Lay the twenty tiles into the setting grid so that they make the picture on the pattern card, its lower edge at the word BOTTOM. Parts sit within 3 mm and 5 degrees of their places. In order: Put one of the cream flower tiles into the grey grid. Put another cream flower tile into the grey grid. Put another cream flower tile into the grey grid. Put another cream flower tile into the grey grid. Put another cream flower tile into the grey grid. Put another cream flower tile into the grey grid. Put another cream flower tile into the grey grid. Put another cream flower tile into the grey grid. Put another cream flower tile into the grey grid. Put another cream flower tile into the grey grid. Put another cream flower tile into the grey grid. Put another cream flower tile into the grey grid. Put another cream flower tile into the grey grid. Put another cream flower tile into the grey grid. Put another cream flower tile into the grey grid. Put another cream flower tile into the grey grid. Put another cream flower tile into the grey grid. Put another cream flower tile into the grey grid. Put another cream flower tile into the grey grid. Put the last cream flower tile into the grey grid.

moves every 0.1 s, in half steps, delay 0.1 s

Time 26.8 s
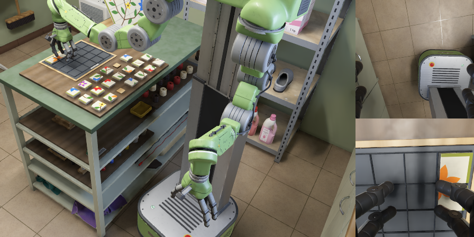C541 R385744625499600500416499554051t518466646i518534646m482534646r482467646e449693587 L533748423500600500428500569126t518574647i518426647m482426647r482574647e570708487

R571500408
R571502408
R571500408
R568500408
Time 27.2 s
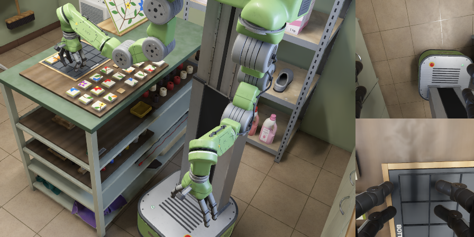C541 R399744605499600500416499554051t518466646i518534646m482534646r482467646e464704574 L533748423500600500428500569126t518574647i518426647m482426647r482574647e570708487

R567500410
R563502418
R547506439
R530510461
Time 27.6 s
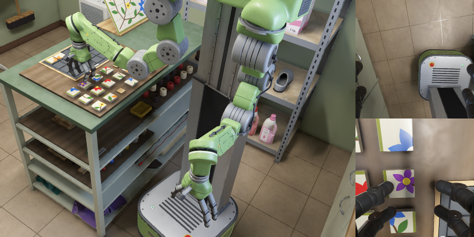C541 R413744587499600500416499554051t518466646i518534646m482534646r482467646e480708564 L533748423500600500428500569126t518574647i518426647m482426647r482574647e570708487

R515508482499500498500
hold
hold
hold
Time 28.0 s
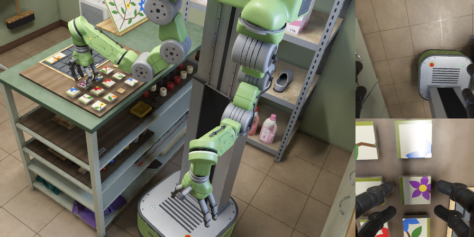C541 R415745583500600500416500554051t518466646i518534646m482534646r482467646e484709561 L533748423500600500428500569126t518574647i518426647m482426647r482574647e570708487

R500504500
R500512500
R500520500e500506500
R500526500e503504498
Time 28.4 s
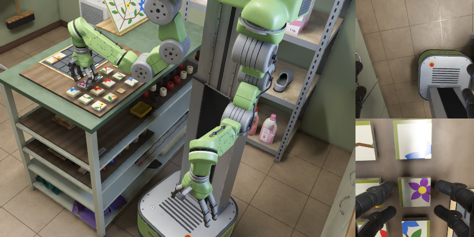C541 R415747583500600500416500554051t518466646i518534646m482534646r482467646e484710561 L533748423500600500428500569126t518574647i518426647m482426647r482574647e570708487

R502522499
R503512501500500500500t500502500i500498500m500498500r500502500
R503504501t500505500i500495500m500495500r500504500
R503502501r500504500
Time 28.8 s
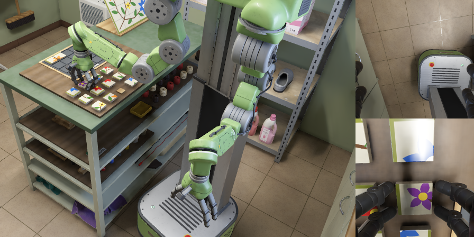C541 R415751583500600500416500554050t518467646i518533646m482533646r482467646e485711561 L533748423500600500428500569126t518574647i518426647m482426647r482574647e570708487

Rt500505500i500495500m500495500r500505500
Rt500500501i500499500m500500501r500500501
Rt500506498i500491498m500491498r500509498
Rt500513496i500482495m500482495r500518495
R501498502t500517494i500476492m500476492r500524492
R501482502
R501466502500498500500t500515496i500477493r500522493
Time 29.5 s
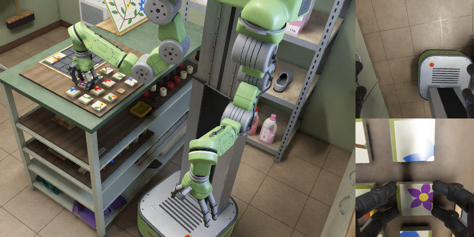C541 R415752583500600500416500554041t518472646i518529646m482529646r482471646e485711561 L533748423500600500428500569126t518574647i518426647m482426647r482574647e570708487

R498462508500488500500
R492468519500474500500
R484482535500450500500
R476494549500430500500
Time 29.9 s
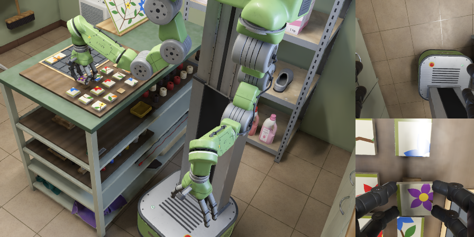C541 R414745585500600500411500546041t518472646i518529646m482529646r482472646e483707562 L533748423500600500428500569126t518574647i518426647m482426647r482574647e570708487

R471498560500420500500
R471498564500414500500
R471498564500412500500
R470498562501410502500
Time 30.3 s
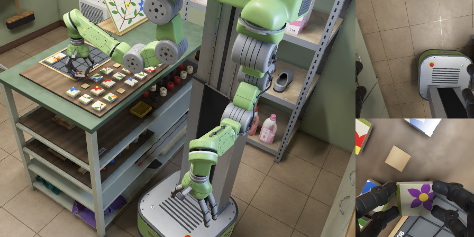C541 R408744597501600500401501490041t518472646i518529646m482529646r482472646e475702567 L533748423500600500428500569126t518574647i518426647m482426647r482574647e570708487

R472498561501410502500
R473496563501410502500
R471496564501412502500
R471498564501412502500
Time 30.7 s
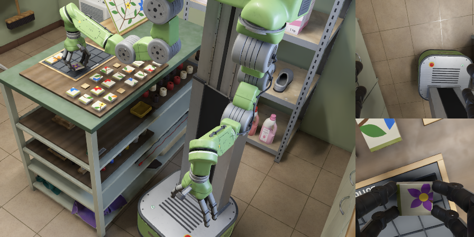C541 R401744611501600500428501430041t518472646i518529646m482529646r482472646e466697575 L533748423500600500428500569126t518574647i518426647m482426647r482574647e570708487

R470498562501412502500
R470498562501412502500
R472496561501410502500
R472496561501410502500e464446541 Le500502500
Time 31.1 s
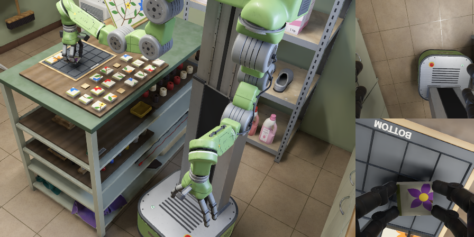C541 R394744625501600500486500401041t518472646i518529646m482529646r482472646e458690583 L533748423500600500428500569126t518574647i518426647m482426647r482574647e570708487

R471496564501412502500e463444543
R470496562502412503500e462452546
R472498559502414503500e463462543
R475498555501422502500e466468541
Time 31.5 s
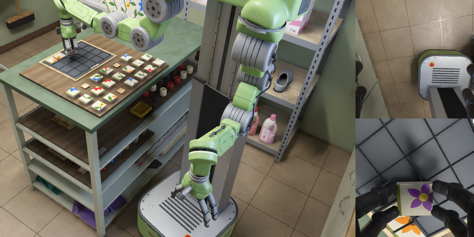C541 R387744638501600500550499414041t518472646i518529646m482529646r482472646e449679593 L533748423500600500428500569126t518574647i518426647m482426647r482574647e569708487

R481508542501442502500e473480533 Le501494502
R488514526501462502500e485496521 Le501488502
R496508512501482502500
R501502502
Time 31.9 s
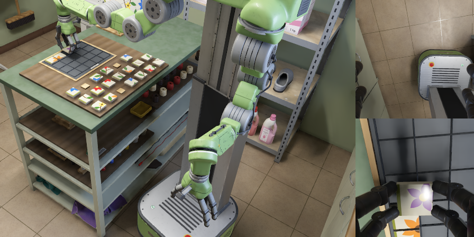C541 R383746648501600500583499444041t518472646i518529646m482529646r482472646e443673600 L533748423500600500428500569126t518574647i518426647m482426647r482574647e570707487

R503498498501500502500
R503500498501500502500
R502498499
R500500500
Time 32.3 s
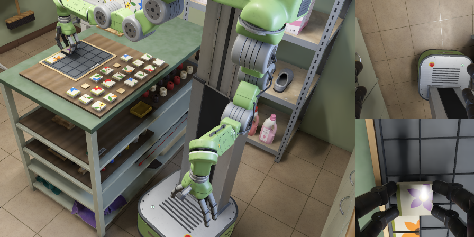C541 R383747648500600500584500446041t518472646i518529646m482529646r482472646e443674600 L533748423500600500428500569126t518574647i518426647m482426647r482574647e570707487

R503512501
R503524501
R504520500
R502508499501500502500t500512497i500483496m500483496r500517496
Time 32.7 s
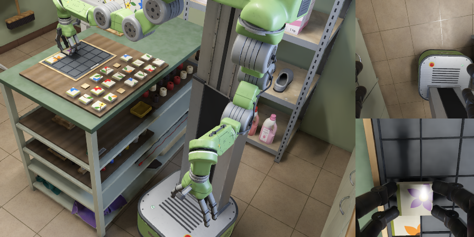C541 R383750648500600500584500446041t518472646i518529646m482529646r482472646e443675601 L533748423500600500428500569126t518574647i518426647m482426647r482574647e570707487

R502498499502500503500t500504499i500494499m500494499r500506499
R503494498504500507500t500499500i500501500m500501500r500499500
R504492500507500512500t500499500i500501500m500501500r500499500
R504492500509500515500t500498500i500501500m500501500r500499500
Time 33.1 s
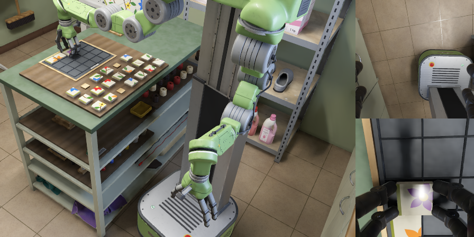C541 R382751648498600502584503446044t518471646i518530646m482530646r482470646e444677599 L533748423500600500428500569126t518574647i518426647m482426647r482574647e570707487

R497492502508500514500t500498500i500502500m500502500r500498500
R488494507505500509500t500498500i500502500r500498500
R484496512r500498500
R486498511501500502500t500499500m500501500
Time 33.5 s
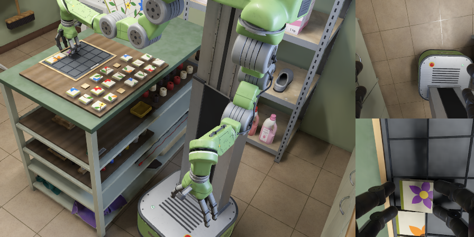C541 R381749649488599508583514447048t518468646i518532646m482532646r482468646e448683596 L534748423500600500428500569126t518574647i518426647m482426647r482574647e570707487

R491498505t500499500m500501500r500499500
R498498501i500501500r500499500
Rm500501500
hold
